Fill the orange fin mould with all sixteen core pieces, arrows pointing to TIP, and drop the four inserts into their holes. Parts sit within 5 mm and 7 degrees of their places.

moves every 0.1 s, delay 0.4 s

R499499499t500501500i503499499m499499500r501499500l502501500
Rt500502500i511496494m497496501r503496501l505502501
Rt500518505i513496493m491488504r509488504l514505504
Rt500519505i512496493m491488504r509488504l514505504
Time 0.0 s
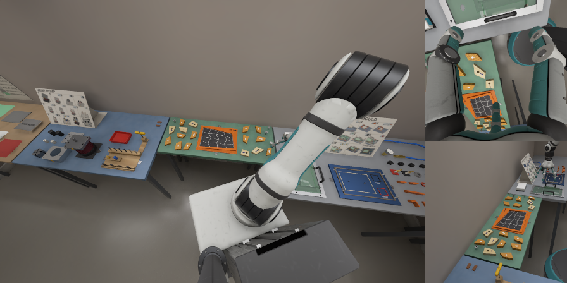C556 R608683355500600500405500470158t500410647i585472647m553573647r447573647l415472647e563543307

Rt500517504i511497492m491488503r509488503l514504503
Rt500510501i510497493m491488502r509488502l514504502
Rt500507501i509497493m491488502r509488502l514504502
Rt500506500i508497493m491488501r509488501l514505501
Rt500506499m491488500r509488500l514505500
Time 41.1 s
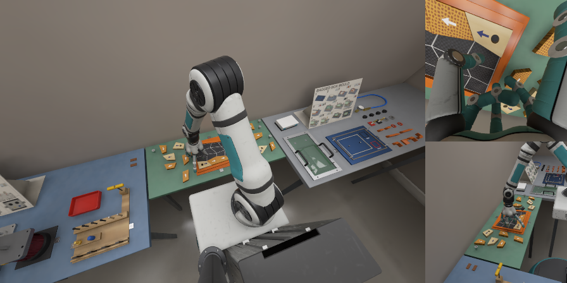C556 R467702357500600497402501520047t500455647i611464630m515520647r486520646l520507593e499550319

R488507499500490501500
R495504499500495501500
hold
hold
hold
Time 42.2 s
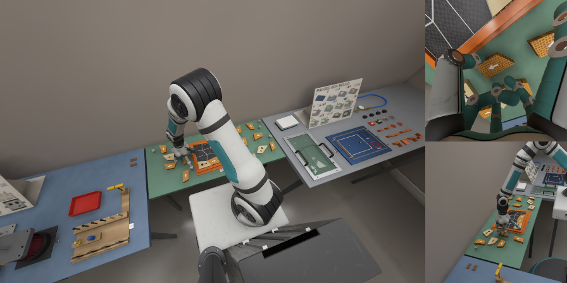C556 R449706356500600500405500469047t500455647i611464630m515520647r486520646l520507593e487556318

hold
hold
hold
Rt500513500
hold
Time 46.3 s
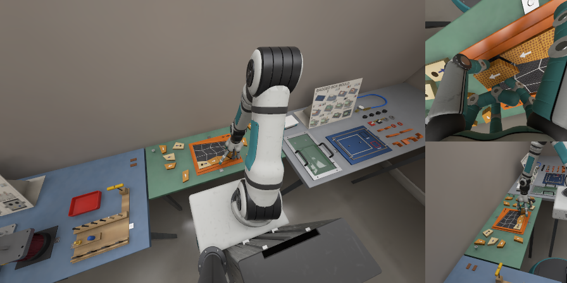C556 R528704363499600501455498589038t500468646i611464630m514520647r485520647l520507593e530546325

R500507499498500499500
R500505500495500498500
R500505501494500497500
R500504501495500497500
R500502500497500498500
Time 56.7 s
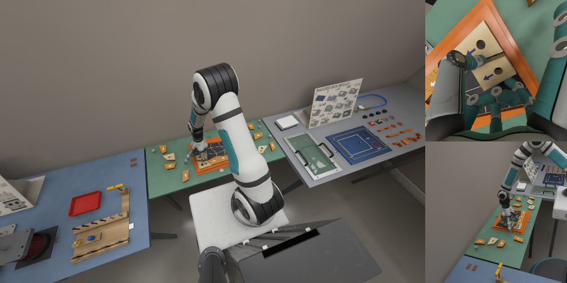C556 R478710360507597478469523592044t500459647i611464630m514520646r485520647l520507593e498560331

Rt500483500
Rt500483499m501501501r501501500
Rt500492499m500501500
Rt500501500
Rt500505501r499500500
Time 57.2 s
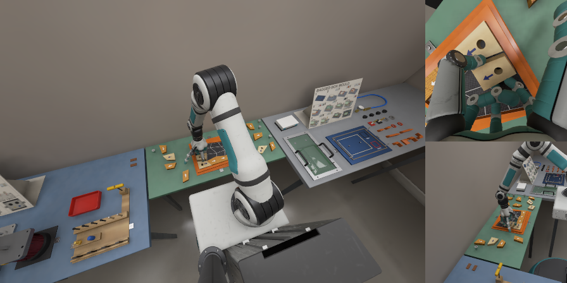C556 R478710361508597476470526592045t500456647i611464630m514519646r485519647l520507593e498561332

Rt500505501
Rt500503500
hold
hold
R501490499
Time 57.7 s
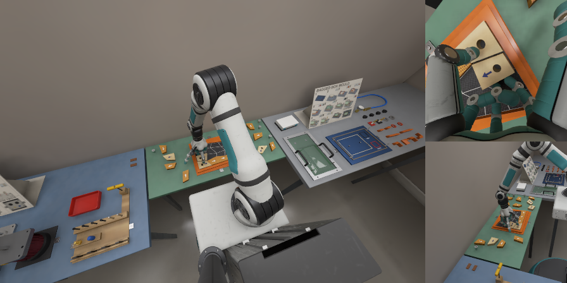C556 R478710361508597476470526592054t500444646i611464630m514520647r486520647l520507593e498561332

R502482500
R509481503
R518485507501501500500
R533489514502501501500
R546494520503502501500
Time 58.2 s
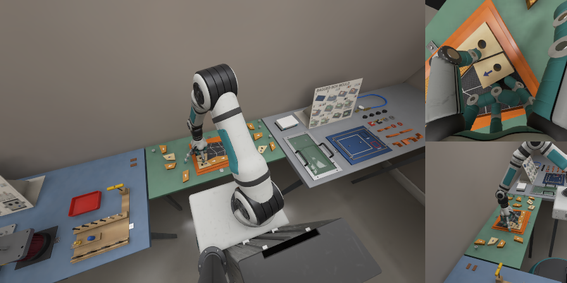C556 R478706360508597476470526592053t500447647i611464630m514520647r485520647l520507593e499558330

R555497524504502501500
R558499525505502500500
R559499525505502500500
R559499525504502501500
R559499526504502501500
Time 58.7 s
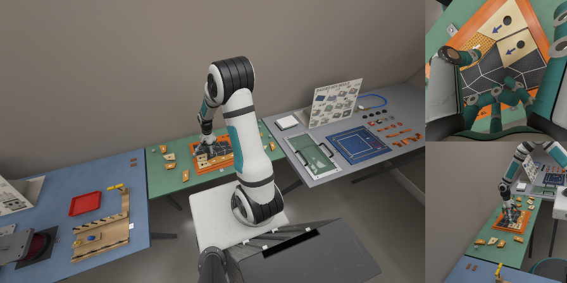C556 R494702368506598479471522593053t500447647i611464630m514520647r485520647l520507593e508554330

R559500526505502500500
R559499526505502500500
R559499526505502500500
R559499526505503501500
R558500526504503501500
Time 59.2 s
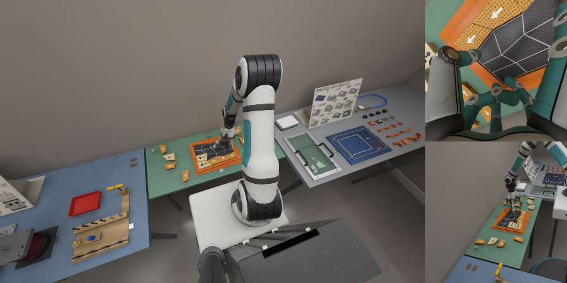C556 R525702382503599486475514596053t500447647i611464630m514520647r485520647l520507593e525554334

R558501525504502500500
R556502524505502500500
R548503521504502500500
R539505517503501500500
R526507511503501500500
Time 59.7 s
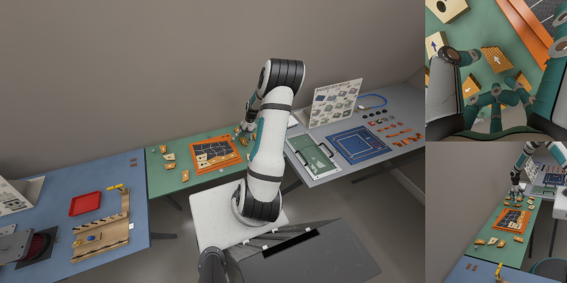C556 R557702397501600494479506598053t500447647i611464630m514520647r485520647l520507593e543559338

R515507506
R506503503m500499500
R502500500
hold
hold
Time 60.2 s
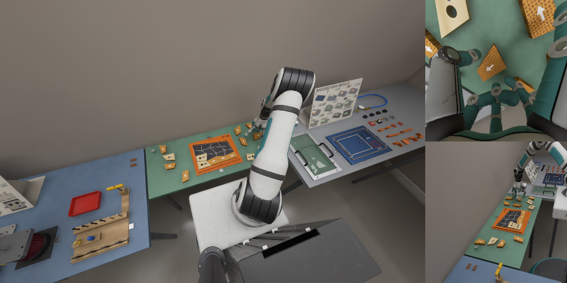C556 R578705407500600500482500598053t500447647i611464630m514520647r485520647l520507593e555567341

hold
hold
R499499499
R498499498
hold
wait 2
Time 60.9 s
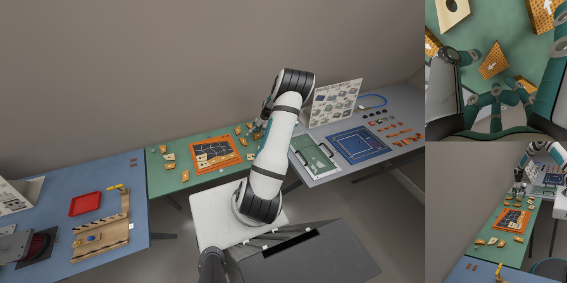C556 R579706407500600500482500598052t500447647i611464630m514519647r485520647l520507593e556568342

R500507500
R500514500
R500516498
R501512497
R500507496
R500501498
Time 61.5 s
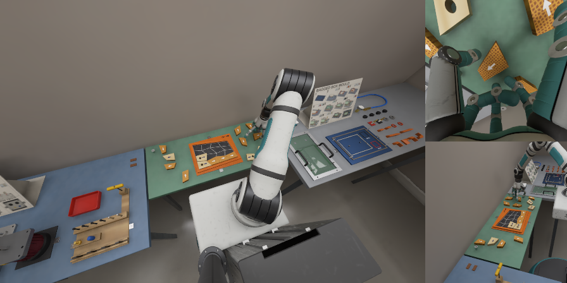C556 R579707407500600500482500598052t500447647i611464630m514519647r485520647l520507593e556569342

hold
hold
Rt500511500
Rt500516500
Rt500514500
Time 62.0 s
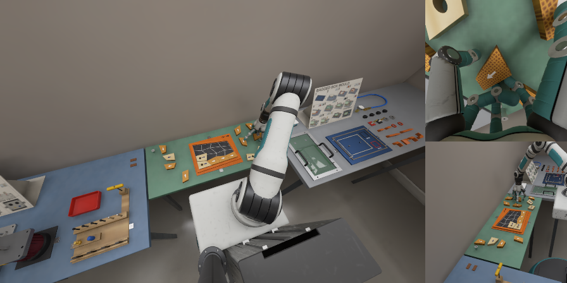C556 R579713406500600500482500598052t500447647i611464630m514519647r485520647l520507593e557572344

hold
Rt500504500
Rt500505499m500500499
Rt500507499r501499500
Rt500507499r501498500
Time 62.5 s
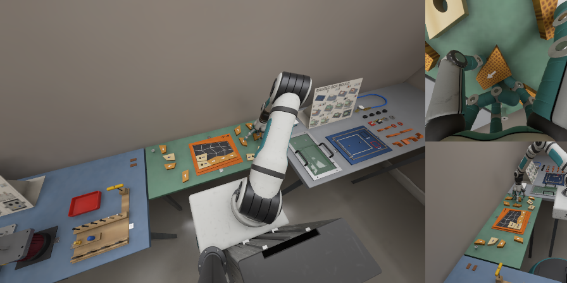C556 R579713407500600500482500598043t500460647i611464630m514520647r485520647l520507593e557572344

Rt500506498m500498498r501496499
Rm500495499r501494499
Rt500504498m500494499r501493498
hold
hold
R500493499
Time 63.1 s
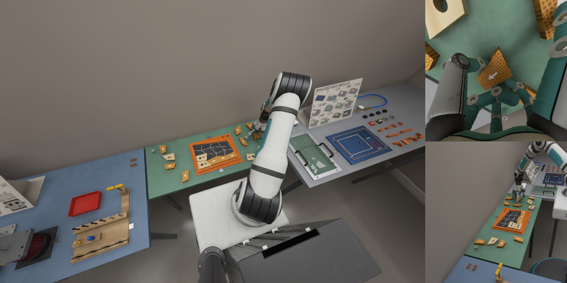C556 R579712407500600500482500598042t500465647i611464630m514522647r486521647l520507593e557572344

R498486498
R492476495
R484471491
R470476484
R457486478
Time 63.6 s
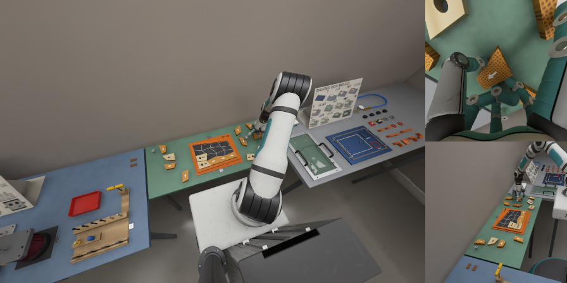C556 R579712406500600500482500598041t500463647i611464630m515520647r486519647l520507593e557572344

R449494474
R445498472500501500500
R445499471
R445499471
R445499471
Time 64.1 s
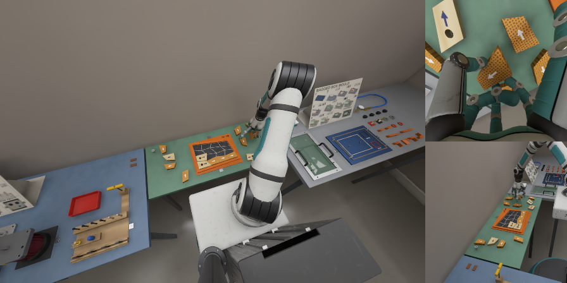C556 R567701400500600500482500598041t500463647i611464630m515520647r486519647l520507593e549560337

R445499471500501501500
R445500471
R446500471
R446500472
R448501473499501501500
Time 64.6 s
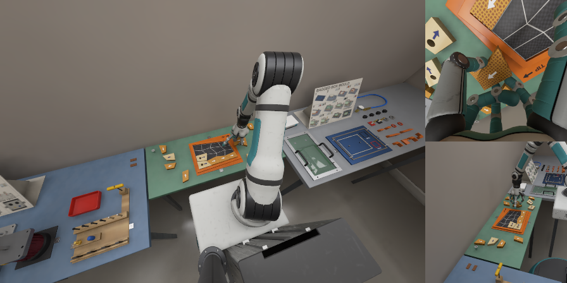C556 R537700385501600501483500598041t500463647i611464630m515520647r486519647l520507593e534551331

R455503476
R463504481
R475506487500500500500
R486507492
R494504497500500501500
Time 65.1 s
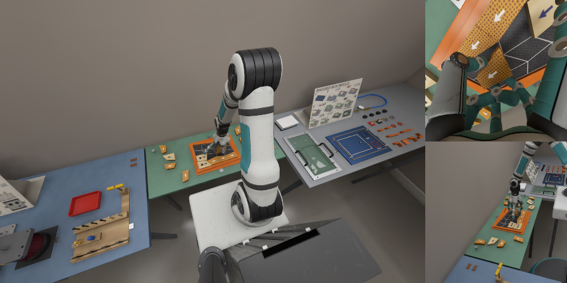C556 R507701370501600500484500599041t500463647i611464630m515520647r486519647l520507593e518547325

hold
hold
R502499499
R501500499
R501503500500498500500
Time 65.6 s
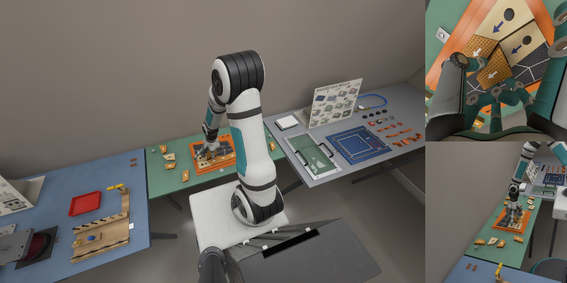C556 R494704364501600500485500599041t500463647i611464630m515520647r486519647l520507593e511549324

R501505502500497500500
R502507501
R501507500499500500500
R500506501493500499500
R498505502486500498500
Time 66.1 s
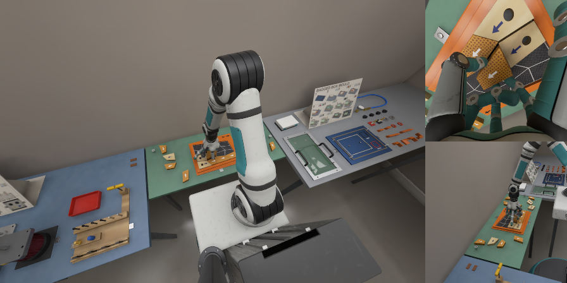C556 R494705364501600500483500599041t500463647i611464630m515520647r486519647l520507593e510550325

R498505503482500498500
R500505503482500498500
R501503502489500499500
hold
hold
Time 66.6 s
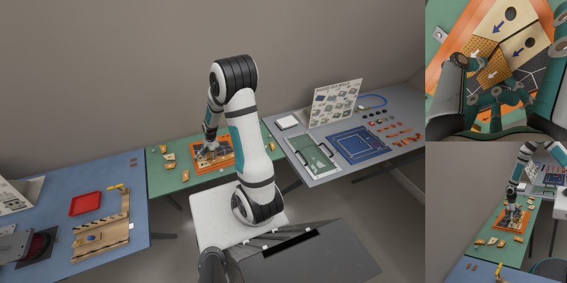C556 R494708365503599489482511598041t500463647i611464630m515520647r486519647l520507593e509554330

hold
hold
hold
R502499500
R503499500
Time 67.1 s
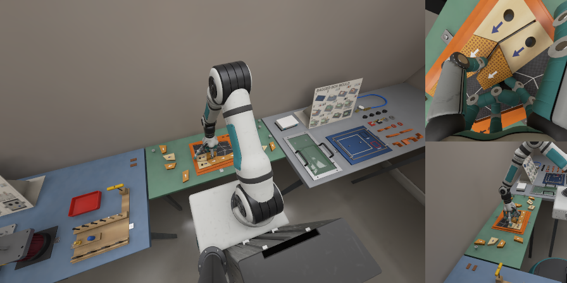C556 R494710365504596473483528595041t500463647i611464630m515520647r486519647l520507593e508560336

hold
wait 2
Rt500485500m499500500r500502500
Rt500486499m499501500r499503499
Rt500487499
Rt500496499r499501500
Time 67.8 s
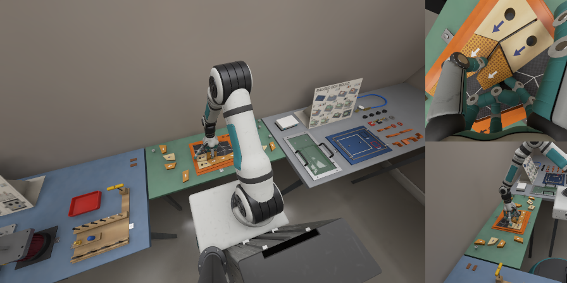C556 R494710365504596473483527595041t500463647i611464630m515520647r486519647l520507593e509560336

Rt500502501
Rt500504501m501500500r500499501
hold
Rt500502500r501499500
hold
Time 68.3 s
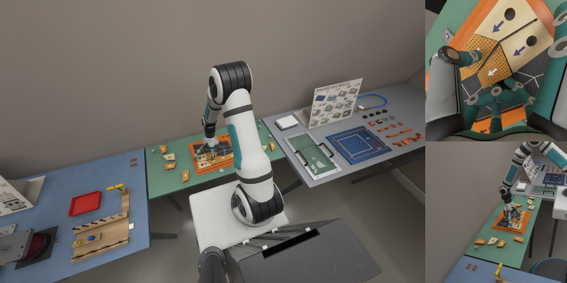C556 R494710365504596473483527595052t500448646i611464630m514520647r485521646l520507593e509560336

hold
R501491499
R502483500500499500500
R507481504500495501500
R515485511501490503500
R527490522502482505500
R538494531503474507500
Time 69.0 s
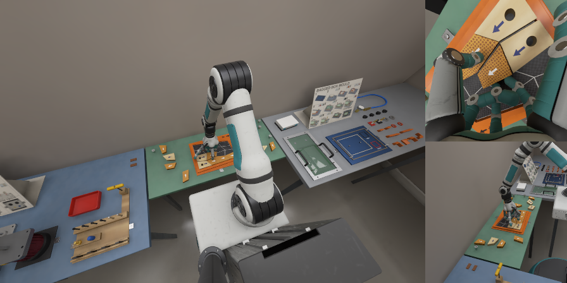C556 R494707365504596473482527595049t500453647i611464630m515520647r486520647l520507593e509558334

R545498535503469508500
R548499537504466508500
R549499539505465507500
R549499539505465507500
R549500538504465506500
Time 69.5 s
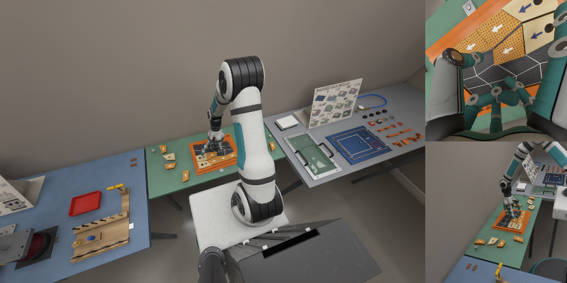C556 R505702374504597477456523587049t500453647i611464630m515520647r486520647l520507593e516556334

R549500538505464505500
R548499539505464504500
R548499539505465504500
R547500539505465503500
R546502537506466502500
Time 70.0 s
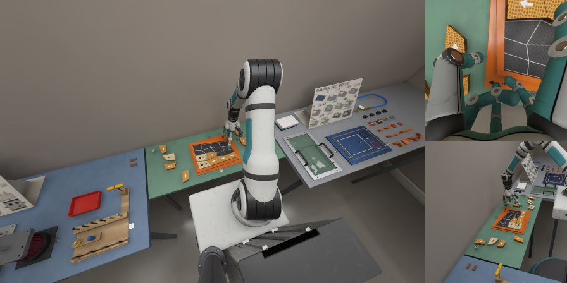C556 R531702396502599486410508543049t500453647i611464630m515520647r486520647l520507593e531560340

R540504532505470502500
R533505525504475501500
R522507517503483500500
R512507510502490500500
R504504504
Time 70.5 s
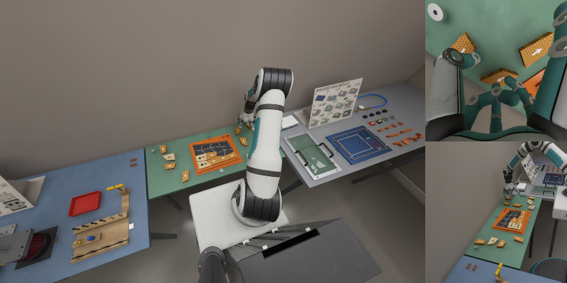C556 R559702419500600496404499473049t500453647i611464630m515520647r486520647l520507593e546573347

R501500501501499500500
hold
hold
hold
hold
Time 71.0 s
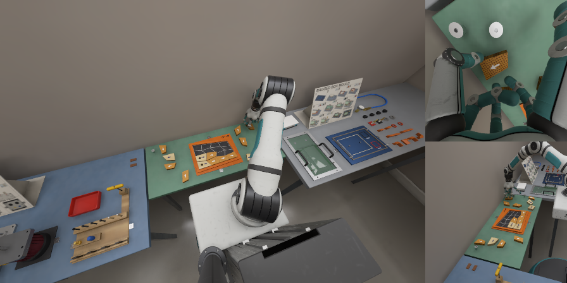C556 R568706426500600499412499452049t500453647i611464630m515520647r486520647l520507593e550578350

R498499498
hold
hold
hold
R499507499
R499514499
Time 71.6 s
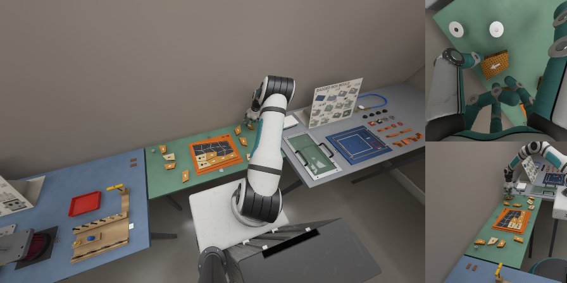C556 R567706426500600500413500452049t500453647i611464630m515520647r486520647l520507593e549578349

R501516499
R502512500
R502506500
hold
hold
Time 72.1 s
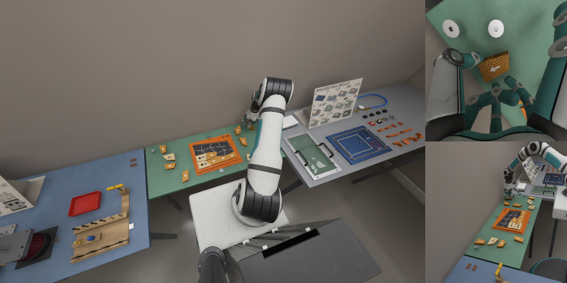C556 R567710426500600500413499451049t500453647i611464630m515520647r486520647l520507593e550580350

hold
Rt500513500
hold
hold
hold
Rt500503499m499499500
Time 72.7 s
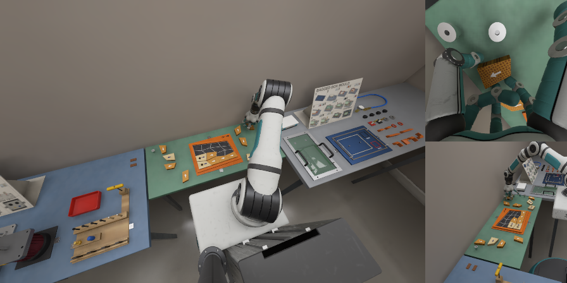C556 R568712426500600500413500452048t500453647i611464630m515520647r486520647l520507593e550583352

Rt500505499m499498500r500498500
Rt500506498
Rm499497499r499497499
Rt500505498m499496498r500496498
R500500499m499495497r500495498
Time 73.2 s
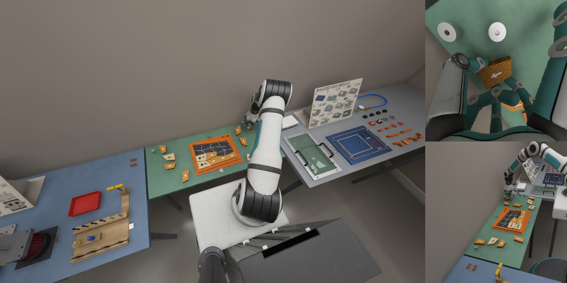C556 R568712426500600500413500452041t500464647i611464630m515521647r486521647l520507593e550583352

hold
hold
R500492499
R499485498500501500500
R494476493500505500500
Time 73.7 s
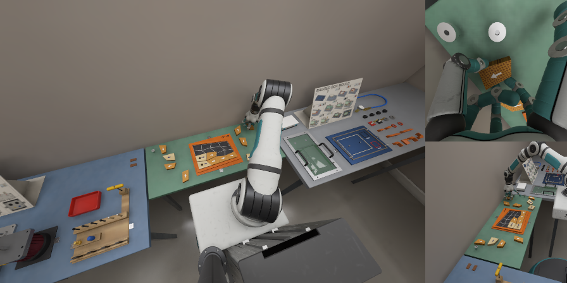C556 R568713426500600500413500452040t500465647i611464630m514520646r485520646l520507593e550583352

R487471486500511500500
R476477475500520500500
R466487465500528500500
R460494458500533500500
R458497455500535500500
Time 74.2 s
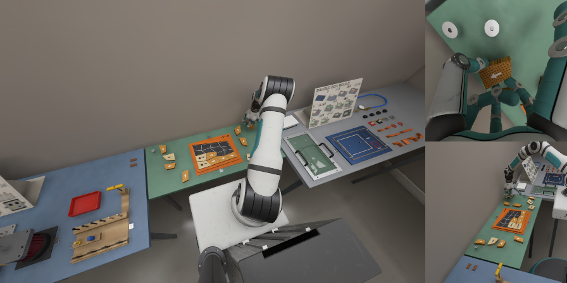C556 R566705424500600500410500456040t500465647i611464630m514520646r485520646l520507593e549578349

R457499454500536500500
R456499454499537501500
R457499455499537501500
R457500455500537501500
R458500455500536501500
